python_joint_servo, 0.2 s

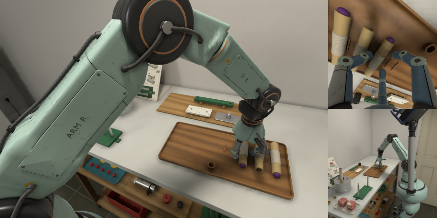R joints 37 40 87 12 43 -138, 461 -342 48, 9 1 -100, -5 100 1, 53, tips 0 -34 147, 30 17 147, -29 17 147. Torso joints 288. Base. Camera -19 -316 553, 70 42 -58, 45 -89 -9
arm.servo_j([0.649, 0.705, 1.520, 0.202, 0.759, -2.405])
arm.gripper.move(0.053)
arm.move_thumb(0.000, -0.034, 0.147)
arm.move_index(0.030, 0.017, 0.147)
arm.move_middle(-0.029, 0.017, 0.147)
torso.move(0.288)
base.move(0.000, 0.000, 0.000)

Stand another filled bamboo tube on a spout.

arm.servo_j([0.647, 0.732, 1.525, 0.208, 0.726, -2.412])
arm.gripper.move(0.052)
arm.move_middle(-0.030, 0.017, 0.147)
